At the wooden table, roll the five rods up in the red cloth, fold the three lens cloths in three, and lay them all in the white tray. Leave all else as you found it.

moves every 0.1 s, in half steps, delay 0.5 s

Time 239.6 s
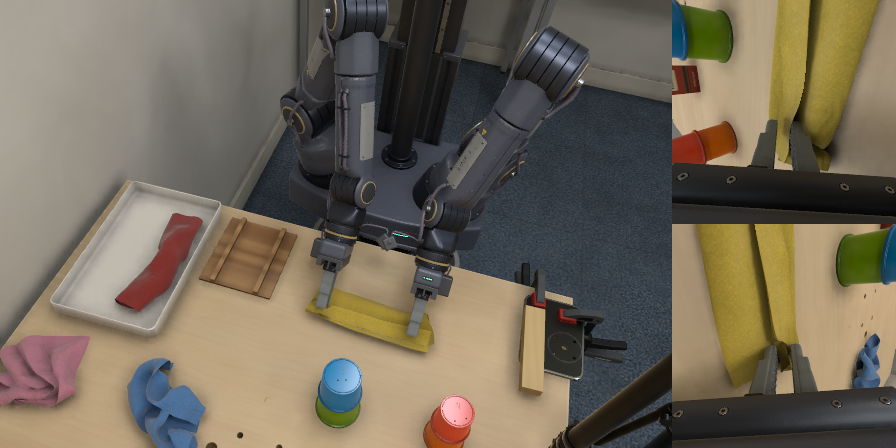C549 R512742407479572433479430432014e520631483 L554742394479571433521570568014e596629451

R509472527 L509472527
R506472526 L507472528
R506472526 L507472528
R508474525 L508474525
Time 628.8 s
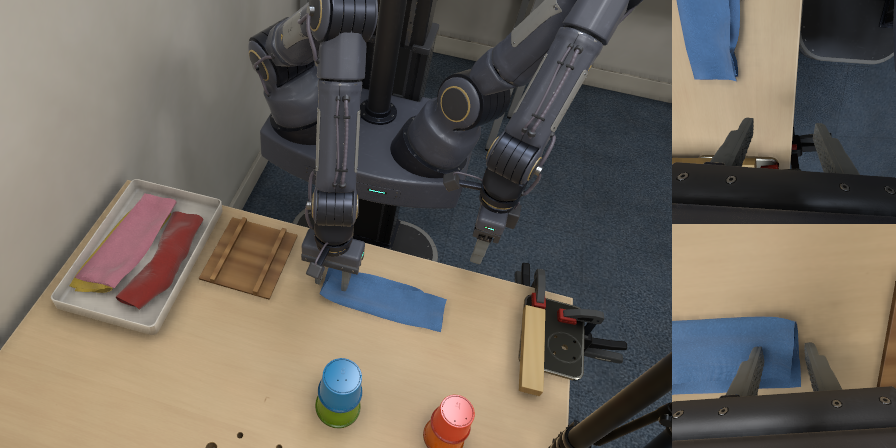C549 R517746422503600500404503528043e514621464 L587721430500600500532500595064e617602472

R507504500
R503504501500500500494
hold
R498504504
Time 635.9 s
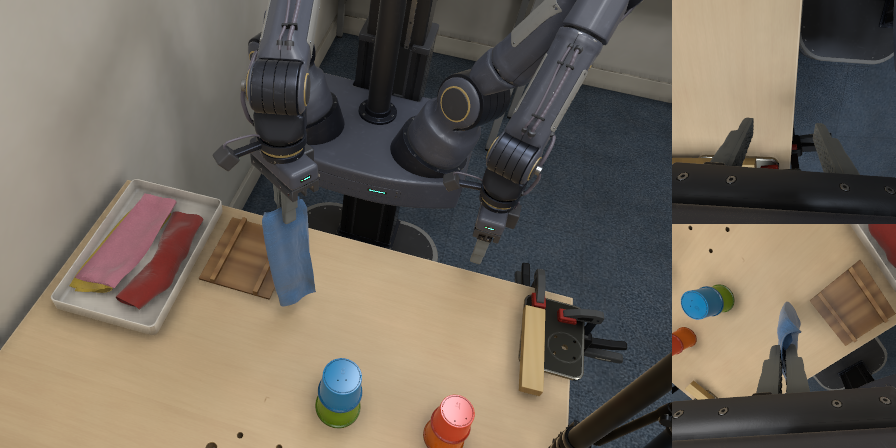C549 R493677405505599489443512581004e499601487 L587721430500600500532500595064e616602472

hold
R499498503
hold
hold
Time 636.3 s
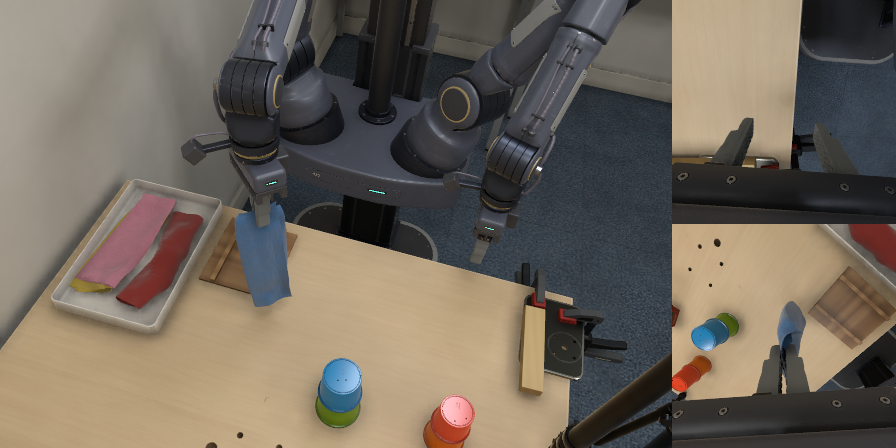C549 R483677402503599487459513590004e497601485 L587721430500600500532500595064e616602472

R480498498499510498500
R463498492497522499500
R454498490497526499500
R462496490497526499500
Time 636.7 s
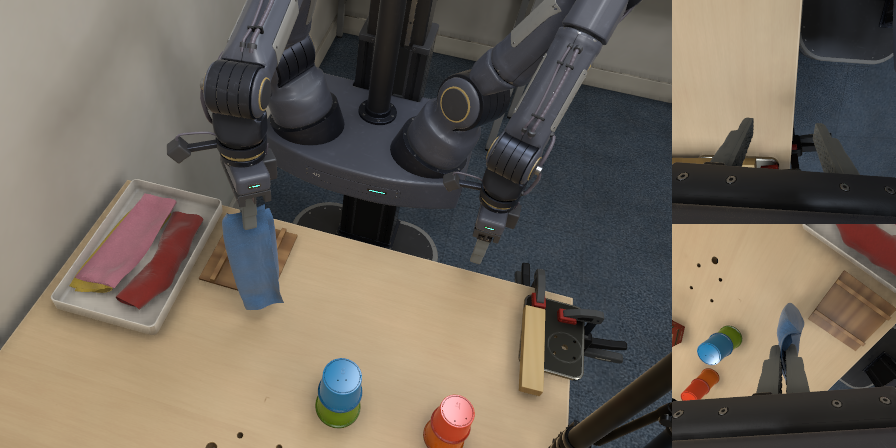C549 R481676402502599487463513592004e497602484 L587721430500600500532500595064e616602472

R462496490497526499500
R465498492497526499500
R468498493497526499500
R469498495497528499500
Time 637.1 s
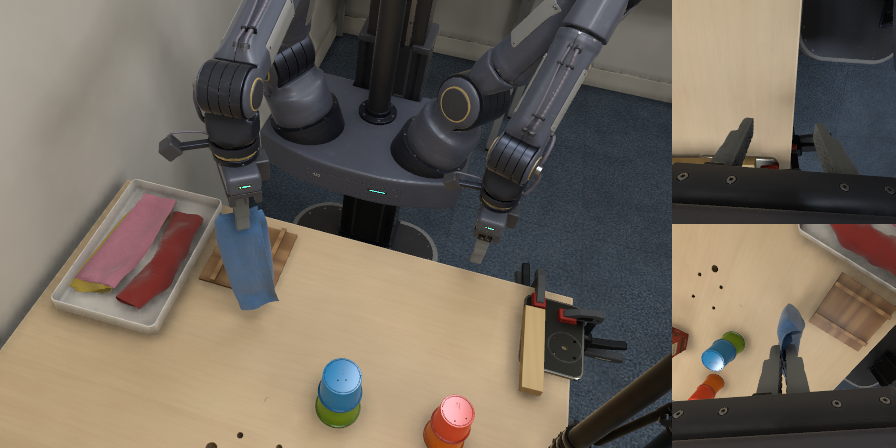C549 R476676400501599486472514595004e496602482 L587721430500600500532500595064e616602472

R474498495499526498500
R476498495499526498500
R479496496497526499500
R483498498498524501500
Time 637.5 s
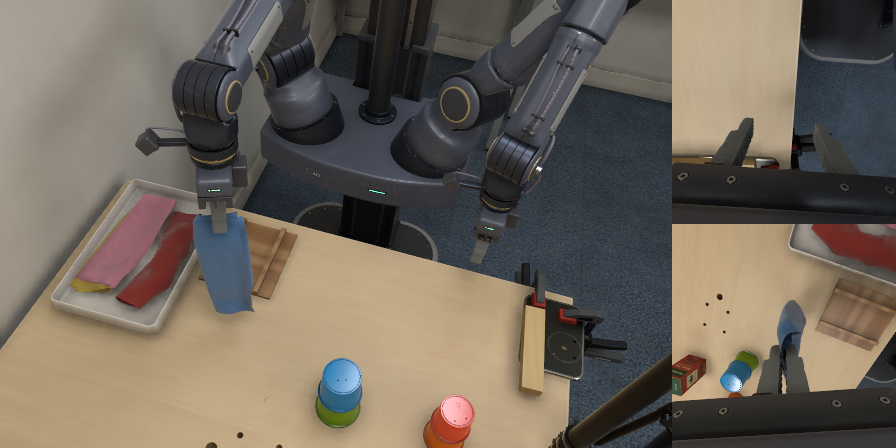C549 R469676398499599485490515598004e495604479 L587721430500600500532500595064e616602472

R487498498498518501500
R487498498499516498500
R488498500499512498500
R494498501500508500500
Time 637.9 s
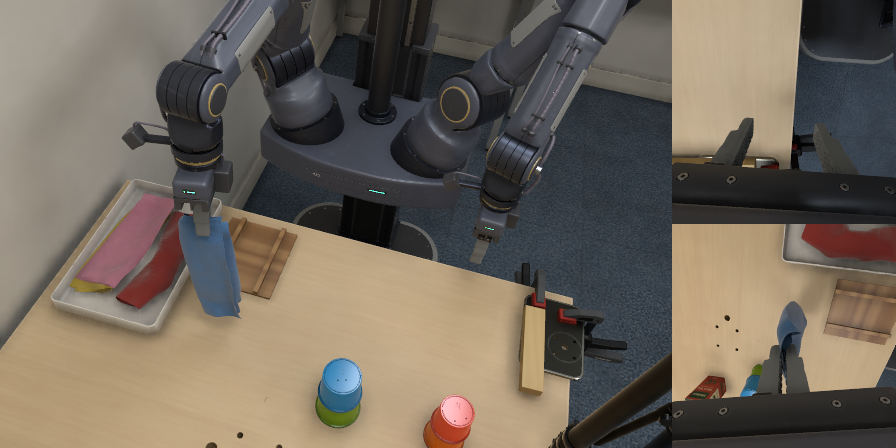C549 R464676396497599484509516598004e496605477 L587721430500600500532500595064e616602472

R497498502
hold
hold
hold
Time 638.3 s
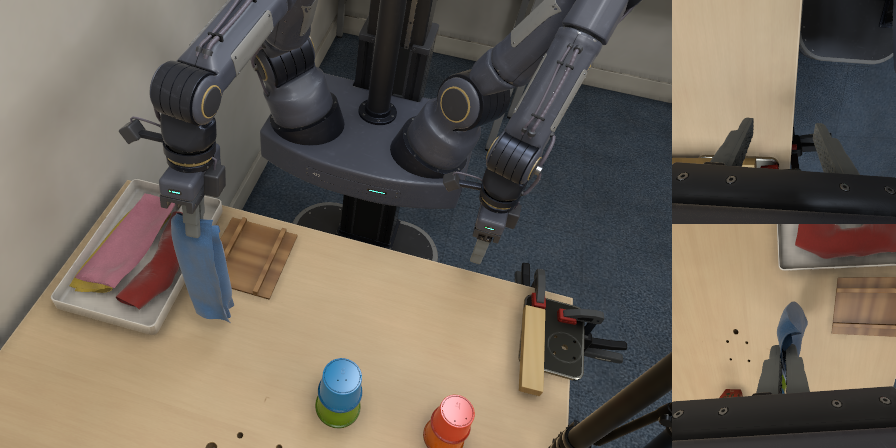C549 R461676396495599484523517596004e496606476 L587721430500600500532500595064e616602472

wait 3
R495498503e505502497
R490498506
R482500508498502501500
R473500509
R465498511
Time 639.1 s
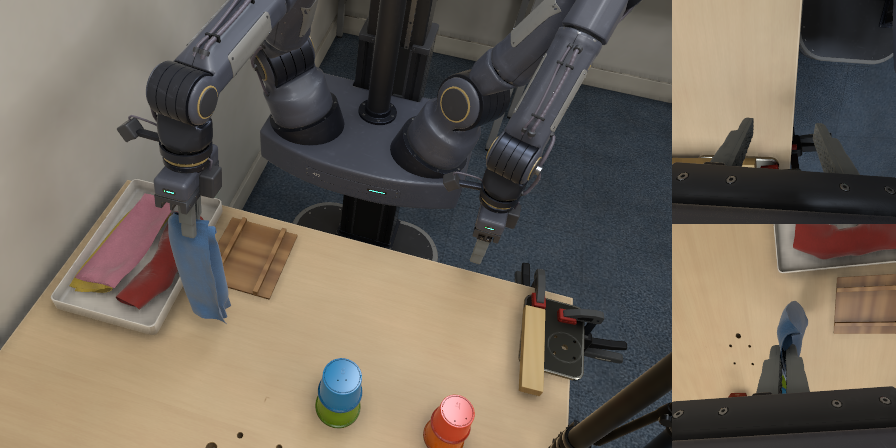C549 R460675396495599484525517595004e496606475 L587721430500600500532500595064e616602472

R457498514498502501500
R449498516
R444498519498502501500
R438498520498502501500
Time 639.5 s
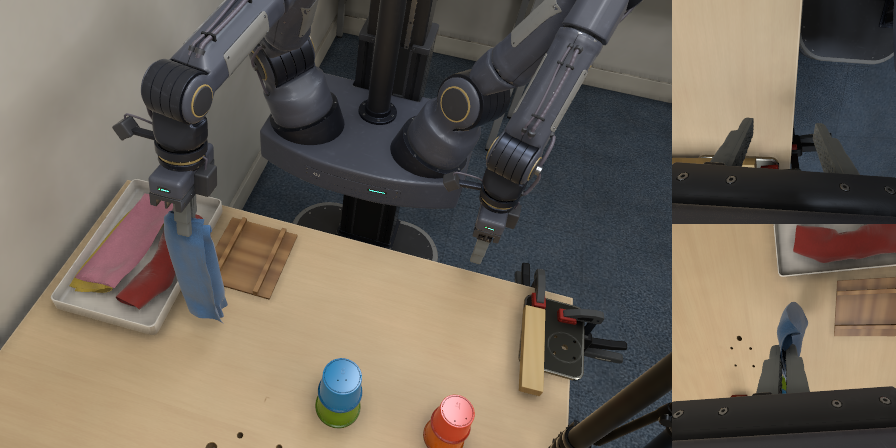C549 R457676397494598483525518595004e496606475 L587721430500600500532500595064e616602472

R433498521
R433498521498502501500
R433498521497502502500
R432500522
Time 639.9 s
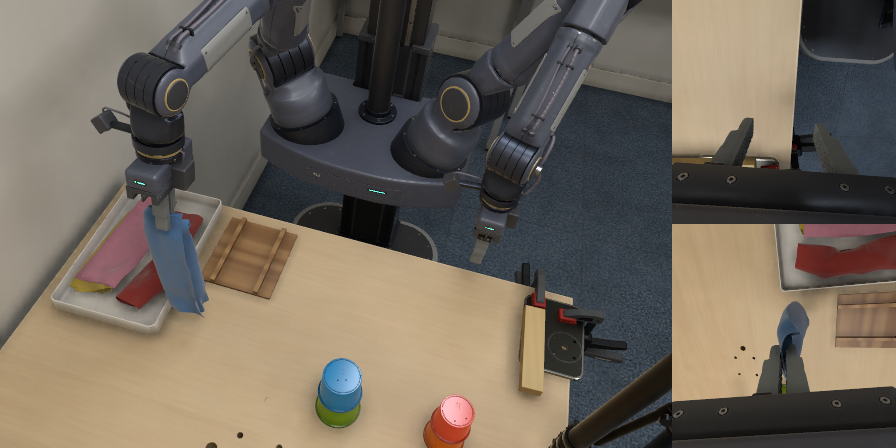C549 R447675399493598482526519595004e491605476 L587721430500600500532500595064e616602472

R432502522498502501500
R433504521498502501500e469508490
R435506520e472510491
R438510520498502501500
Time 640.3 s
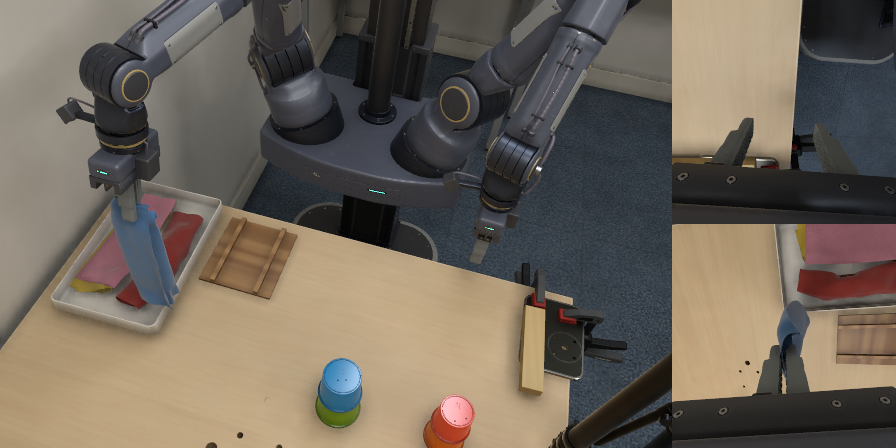C549 R431675404492598481527521594004e484605476 L587721430500600500532500595064e616602472

R442512520497502502500
R447512517497502502500
R454512516498502501500
R463510512498502501500
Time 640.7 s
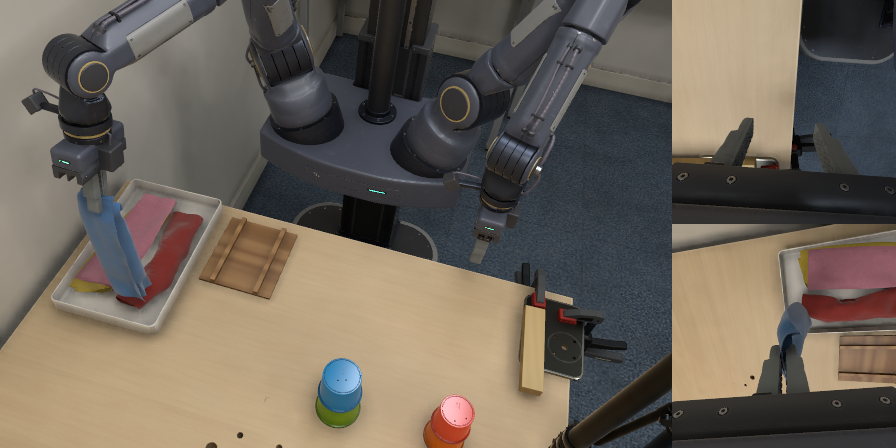C549 R417677407492598480528521594004e477606475 L587721430500600500532500595064e616602472

R469508511498502501500
R474506511498502501500
R477506509498502501500
R483504507
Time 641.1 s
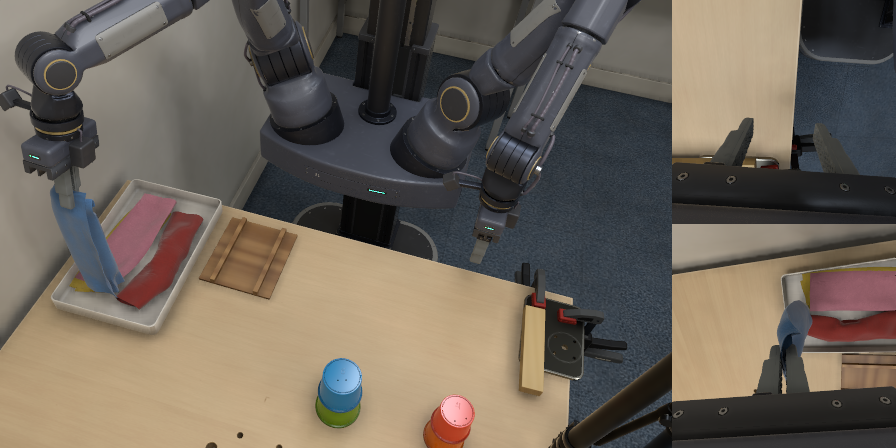C549 R408679410491597479529523593004e471608474 L586720430500600500532500595064e616602472

R489502504
hold
R499498503
hold
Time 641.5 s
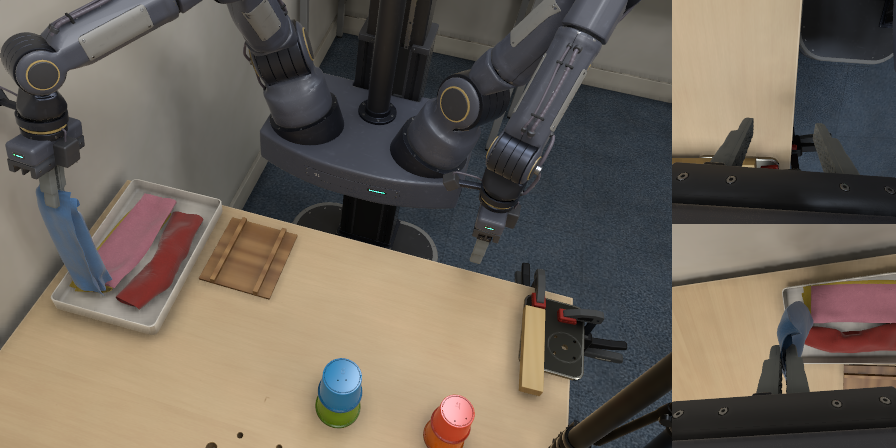C549 R401681412490597478530524592004e467609474 L586720430500600500532500595064e616602472

hold
hold
hold
hold
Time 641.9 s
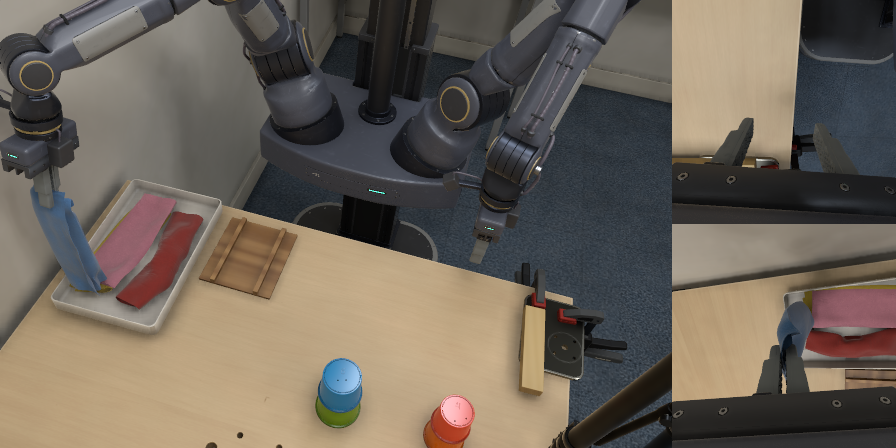C549 R400682412490597478530524592004e466609473 L586720430500600500532500595064e616602472

hold
R501502502
R501506502
R501512502
R501516502
R502522503
R505526504
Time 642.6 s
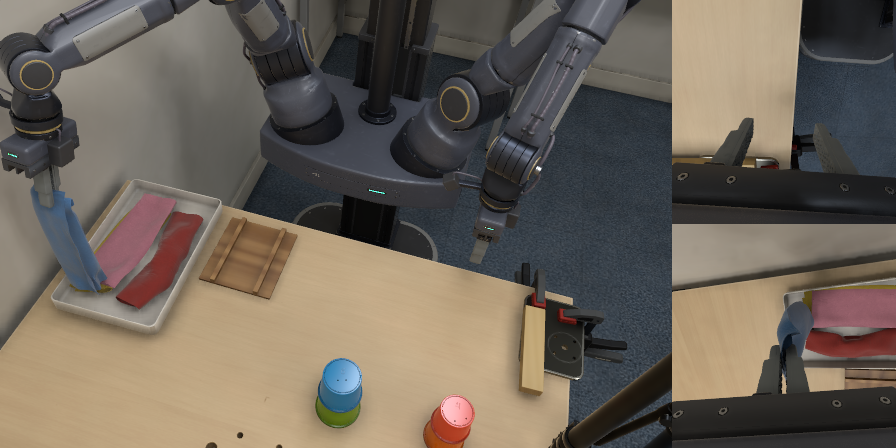C549 R400681412490597478530524592004e467609474 L586720430500600500532500595064e616602472

R506530510
R507532517497502499500
R510530524
R511528531 L501498502
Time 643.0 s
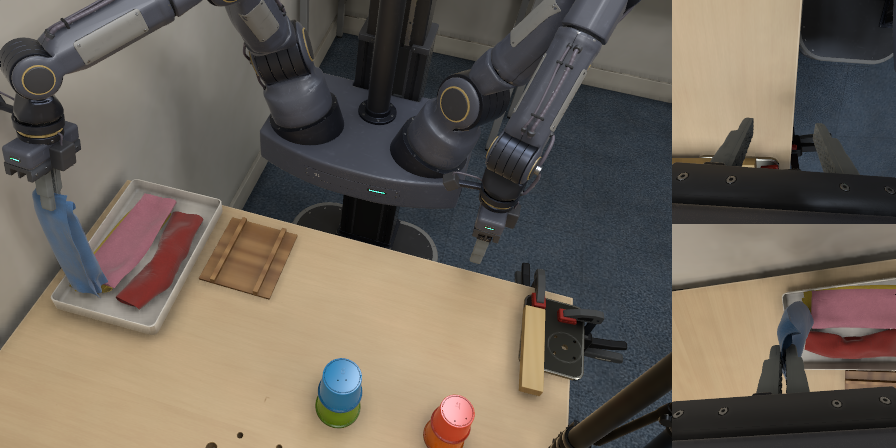C549 R401684412490597478530524592004e466610473 L586720430500600500532500595064e616602472

R511530535498500501500
R511530535497502502500e508488514
R511530535
R513530534497502499500
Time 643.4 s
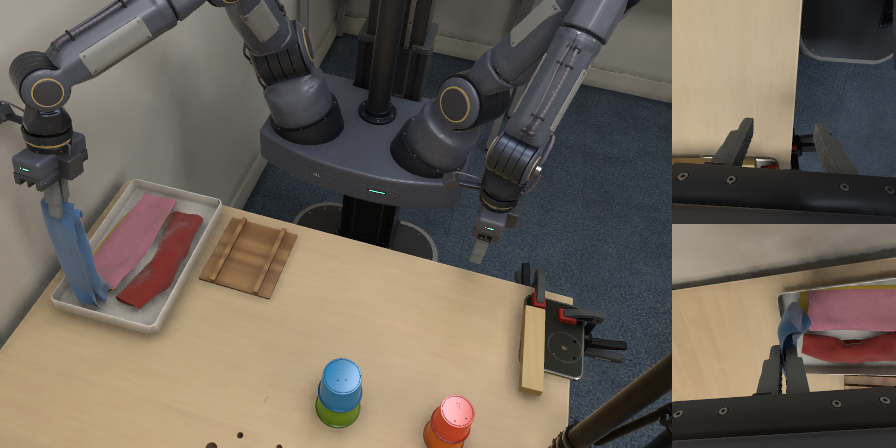C549 R402691414490597477531525592004e467609474 L586720430500600500532500595064e616602472

R513528534
R511530535
R513530534498502501500
R513530534
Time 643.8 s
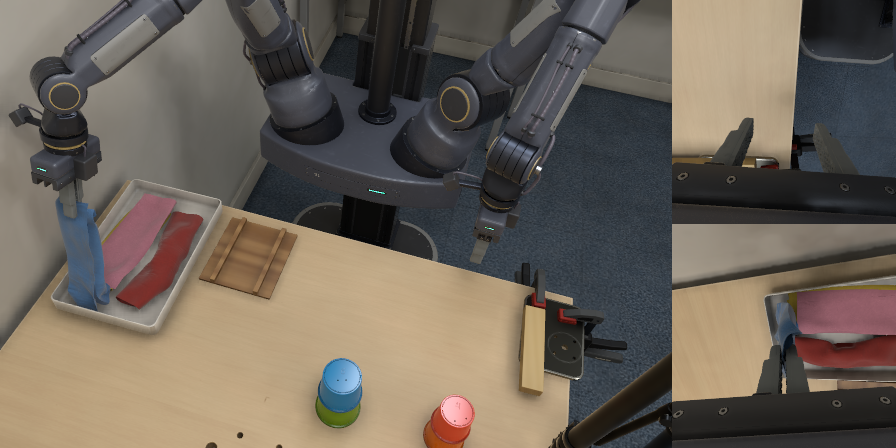C549 R404698421489596475531527591004e468606477 L587720430500600500532500595064e616602472

R513530534497502499500
R510530533
R510532533497502499500
R512532532
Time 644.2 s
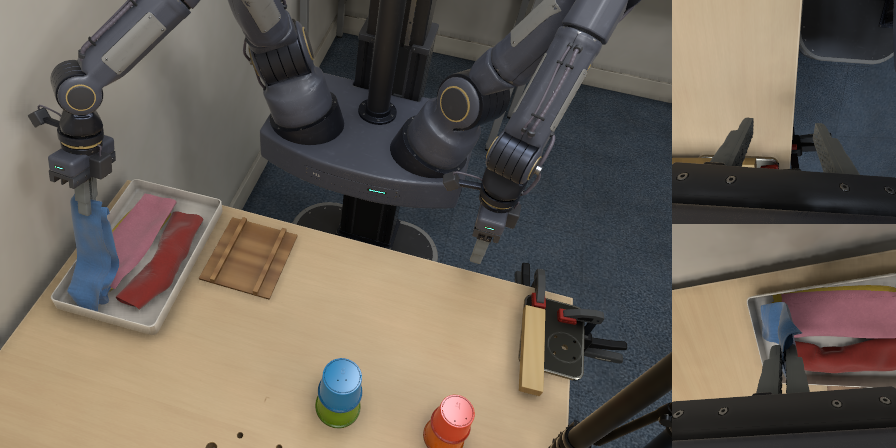C549 R407704428489596474532528591004e467605481 L587720430500600500532500595064e616602472

R512532532498502501500
R512530532
R512530532498502501500
R511532531497500499500
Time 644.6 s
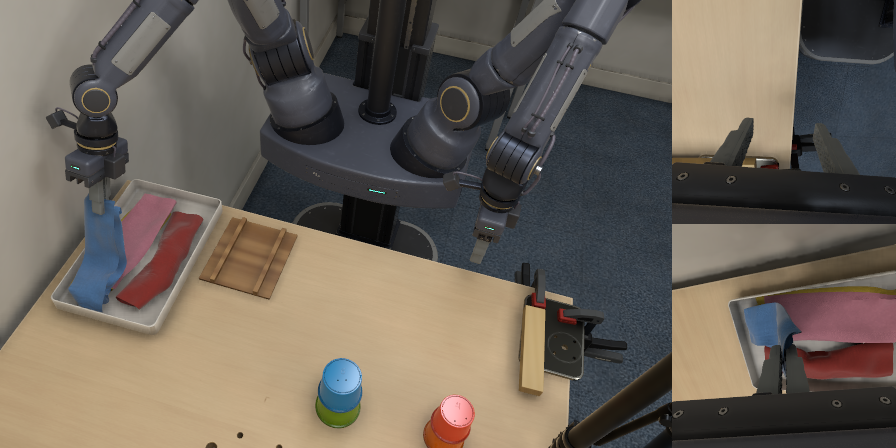C549 R409711435489596473533529590004e465604484 L587720430500600500532500595064e616602472

R511532531497500499500
R510530533497502499500
R512530532498502501500
R512532532498502501500
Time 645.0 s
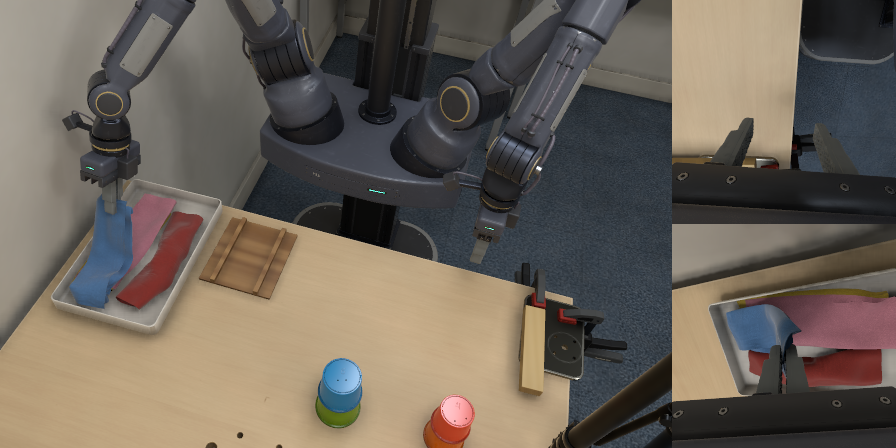C549 R411718441488595472534531589004e462603486 L587720430500600500532500595064e616602472

R511530531498502501500
R511528531497502499500
R511526526
R510524524497500499500
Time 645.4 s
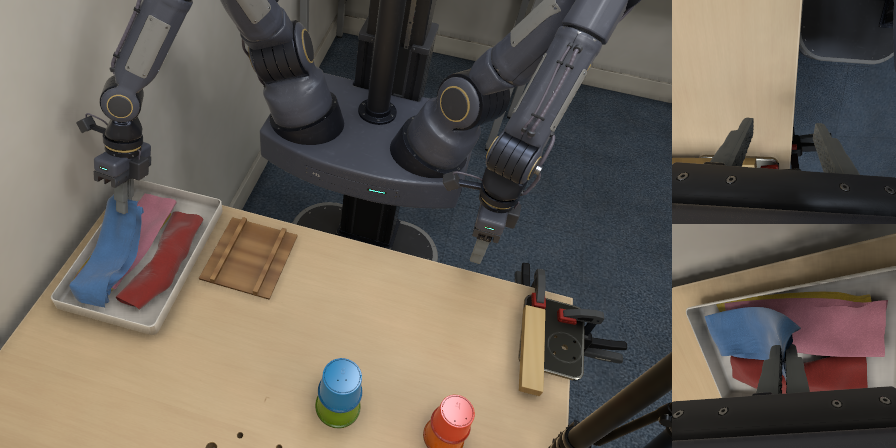C549 R414725448488595470535532588004e456604490 L587720430500600500532500595064e616602472

R508520521
R507516519
R506512515
R505510513
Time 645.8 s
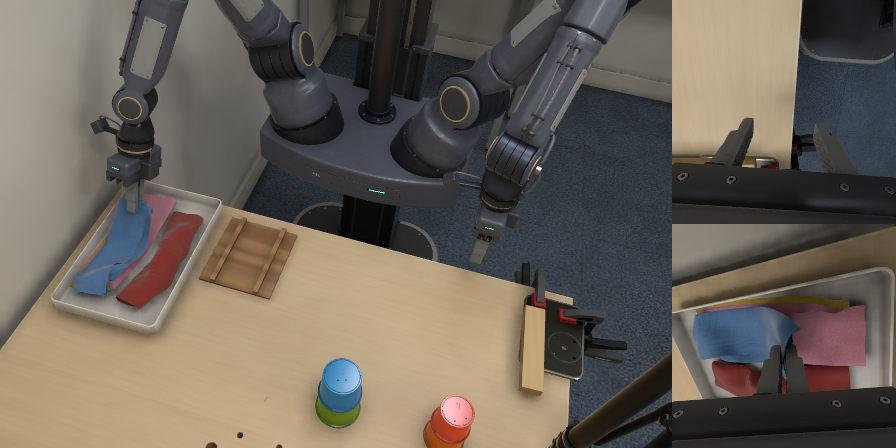C549 R416731453487594469536533587004e448606494 L587720430500600500532500595064e616602472

R503506510
R501504506
R502502503
hold
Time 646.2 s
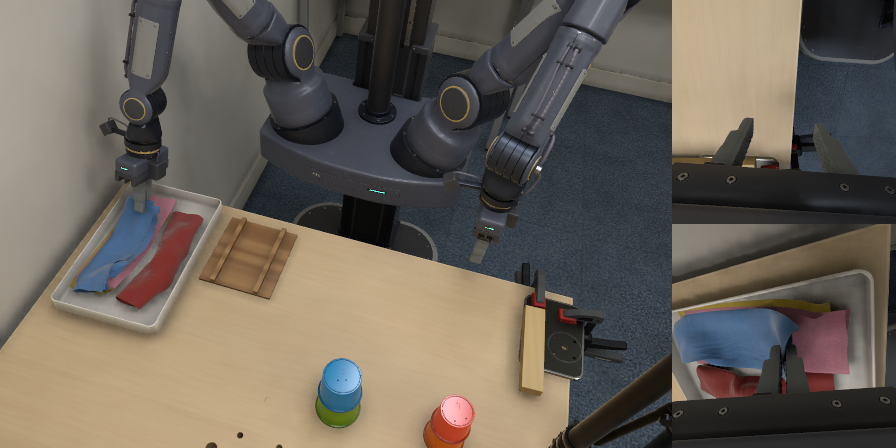C549 R417735457488594468536534587004e442608499 L586720430500600500532500595064e617602472

hold
hold
hold
R501498502
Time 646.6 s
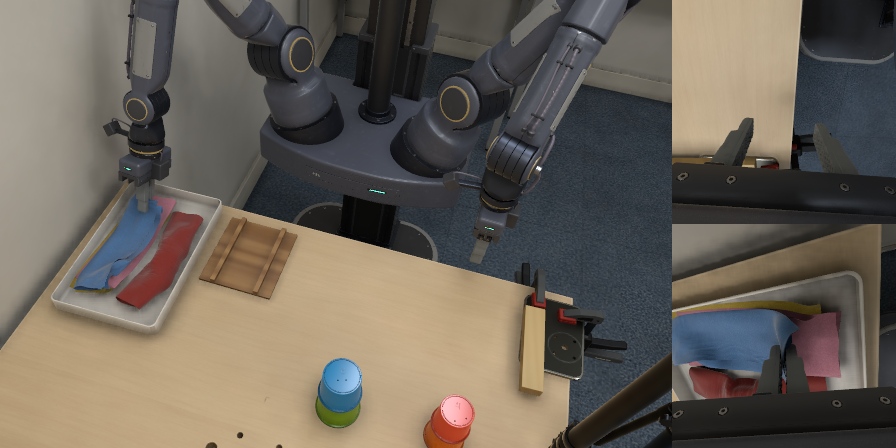C549 R418737459488594468536534587004e440609501 L587720430500600500532500595064e617602472

hold
R503498501
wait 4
R502502503504502500522
R503504505508502498500
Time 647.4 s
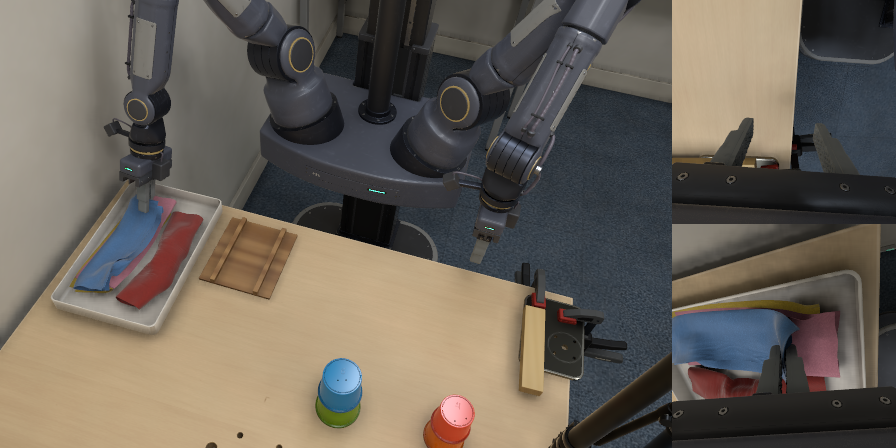C549 R418737459488594468536534587004e440609501 L587720430500600500532500595064e617602472

R503508505515500494500
R501508506521500492500e559508403
R501508506523500491500e564514400
R501508506524500490500e555522412
R500508507524500490500
R500506504524500490500
